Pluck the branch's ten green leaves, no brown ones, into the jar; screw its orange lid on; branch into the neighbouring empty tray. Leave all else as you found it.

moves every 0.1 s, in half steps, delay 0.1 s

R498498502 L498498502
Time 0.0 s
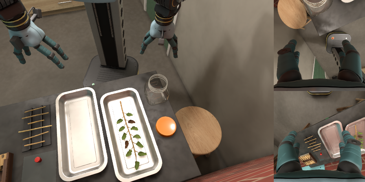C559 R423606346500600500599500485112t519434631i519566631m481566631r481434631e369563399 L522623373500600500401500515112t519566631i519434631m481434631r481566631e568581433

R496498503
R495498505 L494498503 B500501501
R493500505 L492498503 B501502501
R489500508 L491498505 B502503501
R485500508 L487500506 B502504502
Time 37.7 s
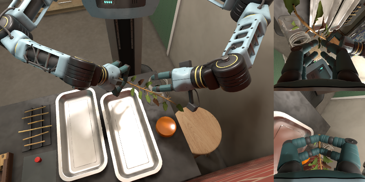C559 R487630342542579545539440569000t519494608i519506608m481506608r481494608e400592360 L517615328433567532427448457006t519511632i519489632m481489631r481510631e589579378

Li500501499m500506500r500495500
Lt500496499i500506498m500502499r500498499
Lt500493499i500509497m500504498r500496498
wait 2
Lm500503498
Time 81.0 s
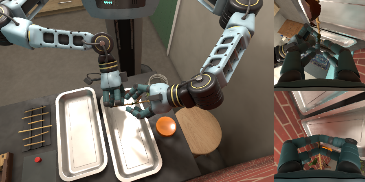C559 R484634314517573433507566574000t519494608i519506608m481506608r481494608e399582359 L496620312422560517510539408021t518518632i519482631m481482631r481518631e577580369

hold
Lt500494500i500506500m500505500r500494500
hold
Lt500494500i500506500
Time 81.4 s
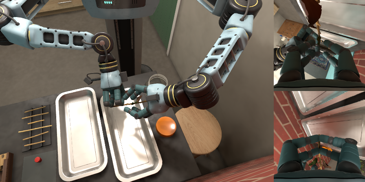C559 R484634314517573433507566574000t519494608i519506608m481506608r481494608e399582359 L496621313422560516511539408019t518518632i519482631m481483631r481517631e578580370

Lt500494500i500506500m500505500r500494500
Lt500494500i500506500m500505500r500494500
Lt500494499i500501499m500505500
Lt500499499m500505500r500494500
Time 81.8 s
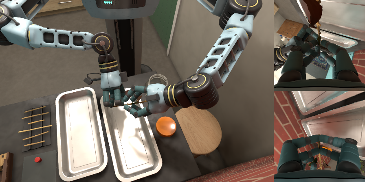C559 R484634314517573433507566574000t519494608i519506608m481506608r481494608e399582359 L496621313422560516511539408006t518510632i519488632m481489631r481510631e578580370

Lm500505500
Lt500497499i500504499m500501500r500499499
Lt500494498i500508498m500504498r500495497
hold
hold
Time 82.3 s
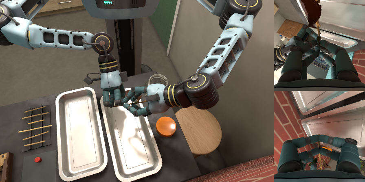C559 R484634314517573433507566574000t519494608i519506608m481506608r481494608e399582359 L496621312422560516511539408005t518509631i519488632m481493631r481506631e578580370

L499496504r500496498
L499492508
L498490510
L499486516
L505482530
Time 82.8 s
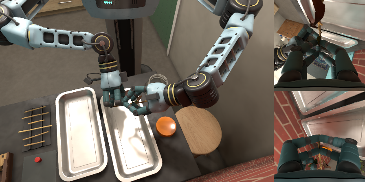C559 R484634314517573433507567574000t519494608i519506608m481506608r481494608e399582359 L496620313422560516511539408005t518509631i519488632m481493631r481506631e578580370

L518478548
L545484570
L572492586
L596504594
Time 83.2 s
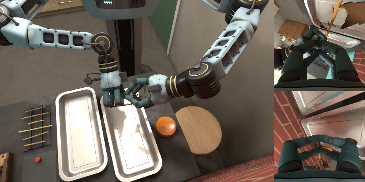C559 R483634314517573433507566574000t519494608i519506608m481506608r481494608e399582359 L498617319422560516511538408005t518509631i519488632m481493631r481506630e584578374

L603510591
L586512574
L561510553t500496499i500505498m500503499r500497499
L533510531t500499500i500502500m500501500r500499500
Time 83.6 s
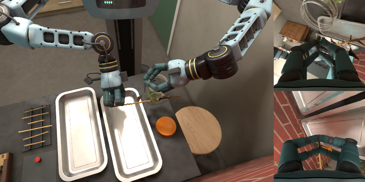C559 R484634314517573433507567574000t519494608i519506608m481506608r481494608e399582359 L513618333422560515512538408005t518509631i519488632m481493631r481506630e598579389

L515508516t500501500i500499500m500499500r500501500
Lt500503500i500497500m500497500r500503500
Lt500505500i500495500m500495500r500505500
Lt500510499i500491499m500491500r500510500
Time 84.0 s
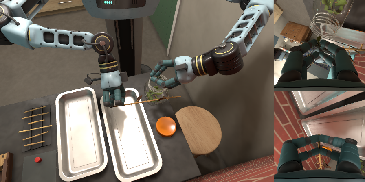C559 R484634314517573433507566574000t519494608i519506608m481506608r481494608e399582359 L517619337422560516511539408008t518510632i519486632m481492631r481507631e601579393

L498500502t500507499i500496499m500492500r500509500
Li500499499r500507500
Lr500504500
hold
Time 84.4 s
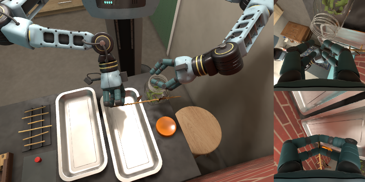C559 R484634314517573433507566574000t519494608i519506608m481506608r481494608e399582359 L517620337422560516511539408022t518518631i519481631m481484631r481516631e601579393

Lm500499500
hold
hold
hold
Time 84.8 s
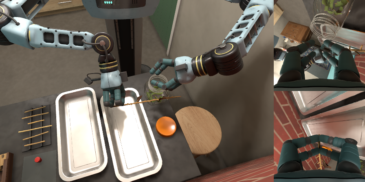C559 R484634314517573433507566574000t519494608i519506608m481506608r481494608e399582359 L517620337422560516511539408021t518518631i519481631m481482631r481518631e601579393

hold
hold
R500498510506512497500 L501492492t500506500i500494500m500493500r500507500
R501498518513524494500 L505484483500500498500t500518500i500482500m500482500r500519500
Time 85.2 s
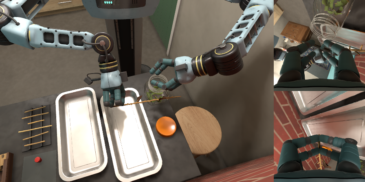C559 R484634314517573433507566574000t519494608i519506608m481506608r481494608e399582359 L517620337422560516511539408021t518518631i519481631m481482631r481518631e601579393

R502498526523538490500 L508476470499498492500t500529500i500471500m500470500r500530500
R501498530528546487500e533502489 L511474464500496484500t500527500i500472500m500472500r500528500e482474475
R502498536530550487500e535502489 L512476458498494476500
R502500536532552487500 L511480456498492472500
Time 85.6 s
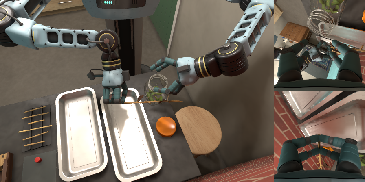C559 R484634317509579439523558578000t519494608i519506608m481506608r481494608e403583357 L519617333424563516513538408069t518544631i519459632m481458632r481542632e600578390

R502504536532554485500 L511486454495492468500
R501508534532554485500 L513492453495492468500
R499516531532554485500 L513496451495492466500
R500522524532554487500 L513500451497492466500
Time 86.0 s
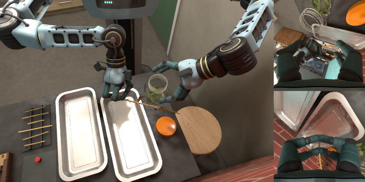C559 R484635324499589455554539575000t519494608i519506608m481506608r481494608e409585356 L522615324436576511523533409086t518551631i519449632m481449631r481551631e594572384

R499528518532554487500 L511502452497492466500
R500530512532552487500 L511504452497492466500
R499532508532552485500 L511508454495492466500
R499534504532552485500 L511510454495492466500
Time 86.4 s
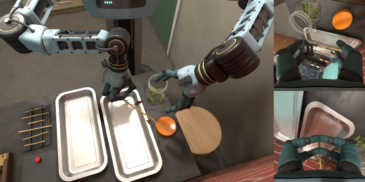C559 R484639327495595471574523563000t519494608i519506608m481506608r481494608e411589356 L524616317449586509532528409086t518551631i519449632m481449631r481551631e589569379

R498534502532554485500 L512516458495492466500
R498536500530552485500 L510524460495492466500
R496536501526546488500 L507532467495492466500
R498536500520536489500 L504540475497492466500
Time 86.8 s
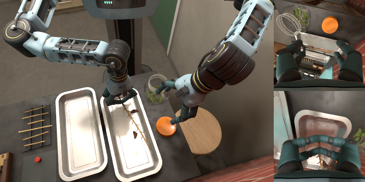C559 R484645328497599490591507541000t519494608i519506608m481506608r481494608e413594356 L527618309465594505540520410086t518551631i519449632m481449631r481551631e582566374

R498536500513524494500 L501546484497492468500
R498536500 L499548492495492468500
R498530502 L498550498495492468500
R498528502 L496550501495492468500e461492482
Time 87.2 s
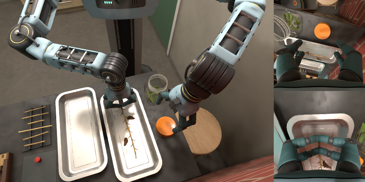C559 R484651327500600500597500525000t519494608i519506608m481506608r481494608e413598357 L528626305483598502547510412086t518551631i519449632m481449631r481551631e576565370

R498530502 L496552503498494474500e465500483
R498536502 L498552502497496482500
R500534502 L498544502498498490500
R500526502 L501536504
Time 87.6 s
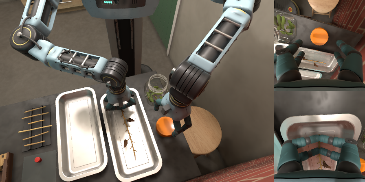C559 R484657328500600500597500525000t519494608i519506608m481506608r481494608e414601358 L528635305499600500551501414086t518551631i519449632m481449631r481551631e571566367

R500514502
hold
L498502502
hold
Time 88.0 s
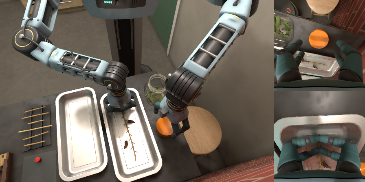C559 R484660328500600500597500525000t519494608i519506608m481506608r481494608e414601359 L528639305500600500551500414086t518551631i519449632m481449631r481551631e571566367

hold
hold
Rt500507495i500488488m500489491r500511491 L501524504
Rt500500501i500500501m500500499r500500501 L501550506
Rt500498500i500502500m500502500r500498500 L501570506
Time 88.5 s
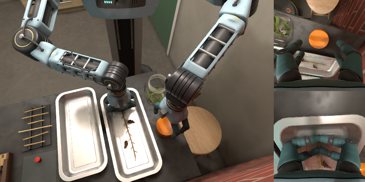C559 R484660328500600500597500525000t519494608i519506608m481506608r481494608e414601359 L528640305500600500551500414086t518551631i519449632m481449631r481551631e570567367

Rt500495500i500505500m500505500r500495500 L501572504
R500492502t500490500i500510500m500509500r500490500 L500562502
R500480502 L498546502
R500456502m500506501 L498526502
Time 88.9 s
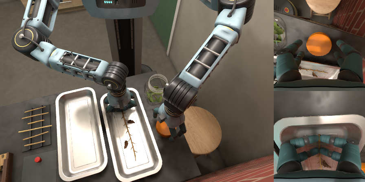C559 R484660328500600500597500525008t519488609i519512609m481511608r481489608e414601358 L528652306500600500551501414086t518551631i519449632m481449631r481551631e569573366

R498440502t500495500i500505500m500506500r500494500e496470490 Lt500495500i500504500m500504500r500496500
R498440500504504497500t500488503i500513503m500513503r500487503
R498452500511510492500t500477514i500525517m500526517r500475517 Lt500495500m500504500r500495500
R498462498524526484500t500468521i500534522m500534522r500466522 Lt500495500i500504500m500504500r500495500
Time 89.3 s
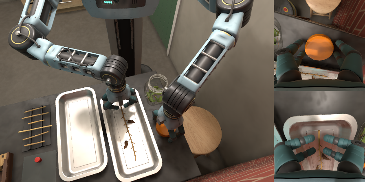C559 R484652328501600500597499525021t519481609i519518609m481518609r481481609e413598357 L528655306500600500551500414081t518548631i519451631m481451631r481549631e569574365

R496464499539540476500t500465518i500532519m500532519r500468519 Lt500495500i500504500m500504500r500495500
R498462498548550470500i500522509 Lt500495500m500504500r500495500
R500462502554554467500i500515502m500515502r500485502 Lt500495500i500504500m500504500r500495500
R505464503553556465500m500508500r500492500 Lt500495500i500504500m500505500r500495500
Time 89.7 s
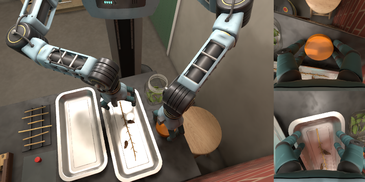C559 R484646328513598517599486505094t519443631i519553631m481553631r481447631e411598358 L528655306500600500551500414071t518542631i519455631m481455631r481544631e569574365

R509468507555558465500 Lt500495500i500504500r500495500
R516472510553558465500 Lt500499500i500504500m500500499r500495500
R520478513555558465500 Li500499500m500499500r500495500
R523482517553556465500 Lt500494500i500508500m500509500r500491500
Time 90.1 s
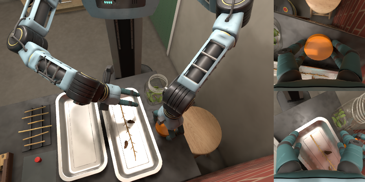C559 R486640329539584536590472468105t519439631i519561631m481560631r481439631e408603360 L528655306500600500551500414065t519539631i519457631m481457631r481539631e569574366

R523484519555556465500 Lt500479497i500531495m500532495r500471494
R525486520553556465500e467548537 Lt500467490i500550483m500551483r500454482
R525490520555556465500 Lt500464487i500555477m500555477r500449476
R527494520553556465500
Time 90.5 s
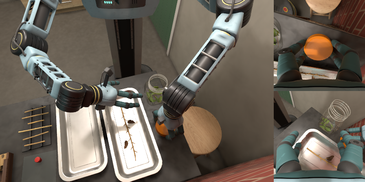C559 R491637331566562542569472433106t519439631i519561631m481561631r481439631e403610365 L528655306500600500551500414061t519536631i519459632m481459631r481536631e569574366

R528500522555558465500
R521514519555558465500 Lr500451477
R515524516552554468500 Lt499466489
R505528509537540476500
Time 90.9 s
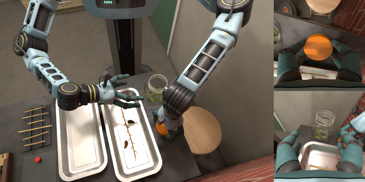C559 R496637334590532530535490407106t519439631i519561631m481561631r481439631e396622378 L528655306500600500551500414060t519535630i519460631m481459631r481535631e569574365

R503524506522524484500
R501516504509510493500
hold
hold
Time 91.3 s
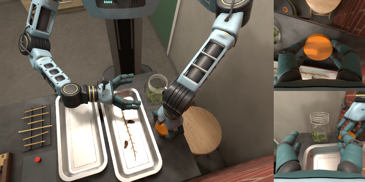C559 R497640335596521521521500402106t519439631i519561631m481561631r481439631e395626383 L528654306500600500551500414060t519535630i519460631m481459631r481535631e569574365

hold
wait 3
R502498502
hold
hold
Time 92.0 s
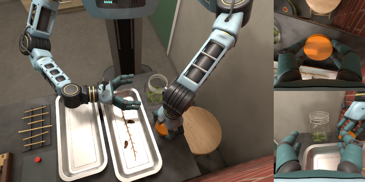C559 R497640335596521520521500402106t519439631i519561631m481561631r481439631e395626383 L528655306500600500551500414060t519535630i519460631m481459631r481535631e569574365

hold
R517502505 L500488502
R534506509 L500476502
R555512514 L500450502500498500500
R567514516 L500426502500492500500
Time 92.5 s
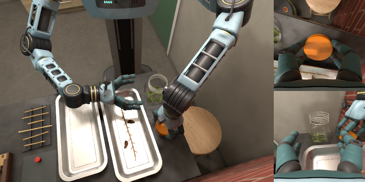C559 R499641335596521520521500402106t519439631i519561631m481561631r481439631e396627382 L528653306500600500551500414060t519535630i519460631m481459631r481535631e569573366

R573514517 L500398502500470500500
R572514517e544508485 L499380504500446500500
R561512517 L498368510500428500500
R545508513t500505500i500495500m500495500r500505500 L495370521502418500500
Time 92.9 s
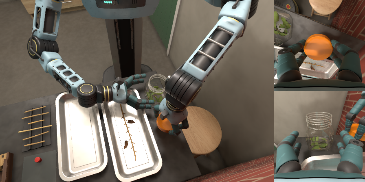C559 R510643338596521521521500402106t519439631i519561631m481561631r481439631e403629381 L528639306500600500562500422060t519535630i519460631m481459631r481535631e571567367

R526504508 L490390552502416500500e516434528
Ri500495500m500495500r500505500 L483418584502414500500
Rt500504500i500495500m500495500r500505500 L477452613502416500500
Rt500504500i500495500m500495500r500505500 L476478629502416500500
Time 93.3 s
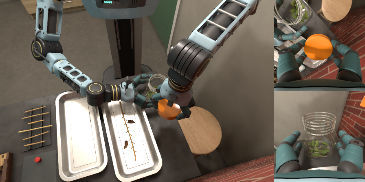C559 R516645339596521521521500402096t519444631i519557631m481556631r481443631e407629380 L526621312500600499590500457060t519535630i519460631m481459631r481535631e574556372

Rt500504500i500495500m500495500r500505500 L475498636502420500500
Rt500504500i500495500m500495500r500505500 L474512632502430502500
Rt500504500i500495500m500495500r500505500 L481526600502452502500
Rt500504500i500495500m500499500r500500499 L488536563502474502500
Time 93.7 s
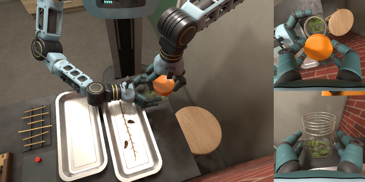C559 R516645339596521520521500402086t519449631i519551631m481551631r481449631e407629380 L522619334500600499600500505060t519535630i519460631m481459631r481535631e583550381

Rt500505500i500495500r500499500 L494532529
Rt500505500i500495499
Rt500499500i500496498
Rt500513500i500479499m500477500r500524500 L499500504
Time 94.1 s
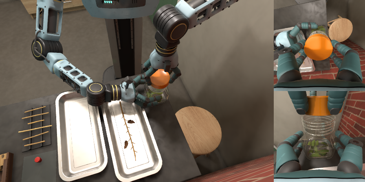C559 R516645339596521520521500402079t519452631i519547631m481551631r481448631e407629380 L521623340500600500599500512060t519535630i519460631m481459631r481535631e583550381

Rt500528497i500458493m500456494r500545494
Rt500541492i500445483m500442483r500560483
L498502502
Rt500537492i500447482r500556483 L498506502
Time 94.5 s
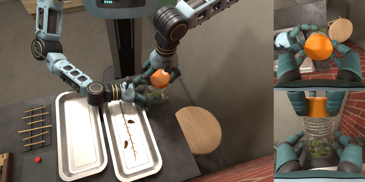C559 R516645339596521520521500402071t519455631i519543631m481546632r481452631e407629380 L521623340500600500599500512060t519535630i519460631m481459631r481535631e583551381

L497510505
L497512505
L499514504e493498497
L501514504
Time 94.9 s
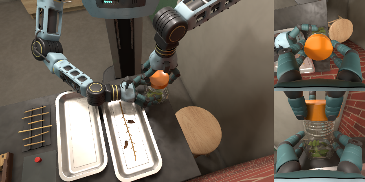C559 R516645339596521520521500402070t519457631i519543631m481546632r481454631e407629380 L520625340500600500599500512060t519535630i519460631m481459631r481535631e583551380

L500514502
L498514502
L498514502
L500514502
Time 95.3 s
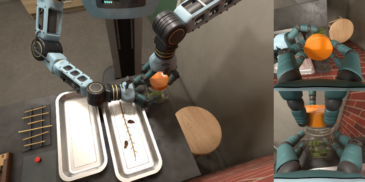C559 R516645339596521520521500402070t519457631i519543631m481546632r481454631e407629380 L520627340500600500599500512060t519535630i519460631m481459631r481535631e582551380

L500514502
L500512502i501554477m501554477r501451477
L500498502i501554477m501554478r501451477
Li501553477m501554478r501451477
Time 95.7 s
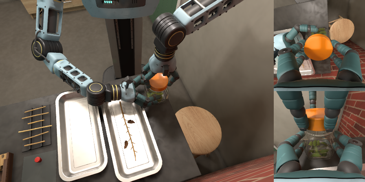C559 R516645339596521520521500402070t519457631i519543631m481546632r481454631e407629380 L520629340499600499599501512060t519535630i519460631m481459631r481535631e583551380

Li501553477m501554478r501451477
Li501553477m501554478r501451477
Li501553477m501554478r501451477
Li501553477m501554478r501451477
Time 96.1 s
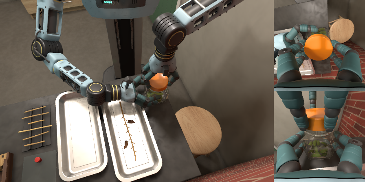C559 R516645339596521520521500402070t519457631i519543631m481546632r481454631e407629380 L520629340499600500599501512060t519535630i519460631m481459631r481535631e583551380

L498500502500516498500i501553477m501554478r501451477
L498502500500558498500i501553477m501554478r501451477
L498504500500600498500i501553477m501554478r501451477
L500506498500628498500i501553477m501554477r501451477
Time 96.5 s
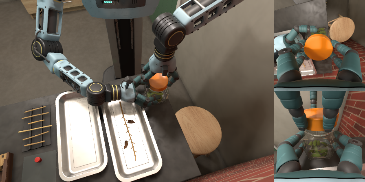C559 R516645339596521520521500402070t519457631i519543631m481546632r481454631e407629380 L520629340500600499600500503060t519535630i519460631m481459631r481535631e582552380

L498504498500640498500i501553477m501554477r501451477
L498504498500646498500i501553477m501554477r501451477
L496504501500646498500i502553477m502554477r502451477
L496504501498646498500i502553477m502554478r502451477
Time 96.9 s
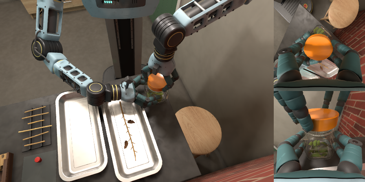C559 R516645339596521520521500402070t519457631i519543631m481546632r481454631e407629380 L520629340500600500576500435060t519535630i519460631m481459631r481535631e584555379

L496504501498646498500i502553477m502554477r502451477
L496504501498646498500i502553477m502554477r502451477
L496504503498646500500i502553477m502554477r502451477
L496502503498646500500i502553477m502554477r502451477
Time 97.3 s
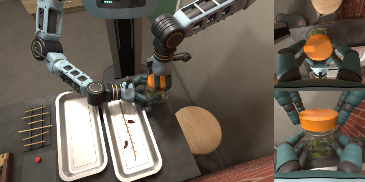C559 R516645339596521520521500402070t519457631i519543631m481546632r481454631e407629380 L520629339500600500505500400060t519535630i519460631m481459631r481535631e584559378

L494502503498646500500i502553477m502554478r502451477
L497504505496648501500i502553477m502554477r502451477
L497504505496648501500i502553477m502554477r502451477
L497504507496646501500i502553477m502554477r502451477
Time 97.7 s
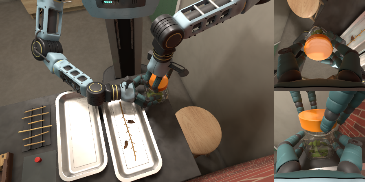C559 R516645339596521520521500402070t519457631i519543631m481546632r481454631e407629380 L519629340500600500431500428060t519535630i519460631m481459631r481535631e585562377

L497502507498646500500i502553477m502553478r502451477
L499502506498646502500i502553478m502553478r502451477
L499502506498646502500i502553478m502554478r502451477
L501504506498646502500i502553478m502554478r502451477
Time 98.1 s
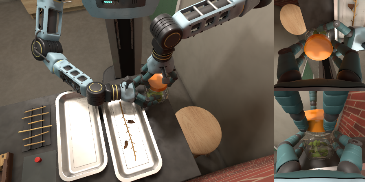C559 R516645339596521520521500402070t519457631i519543631m481546632r481454631e407629380 L519629340500600500400500501060t519535630i519460631m481459631r481535631e585565377

L501504506498648502500i502553478m502553478r502451477
L501504506500648502500i502553478m502553478r502451477
L503502506500646502500i502553478m502553478r502451477
L503504504500646502500i502553478m502553478r502451477
